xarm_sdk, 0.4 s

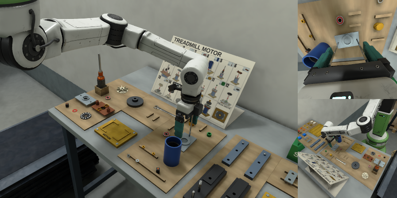R 767 -230 78, 0 0 -100, 100 7 0, 94. Base. Camera 112 -620 686, 63 56 -55, 68 -73 3
arm.set_servo_cartesian([767.3, -230.1, 78.2, -179.9, 0.2, 94.0])
arm.set_gripper_position(850)
base.move(0.0, 0.0, 0.0)

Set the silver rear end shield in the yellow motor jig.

arm.set_servo_cartesian([767.2, -230.3, 78.3, -179.9, 0.2, 94.0])
arm.set_gripper_position(505)
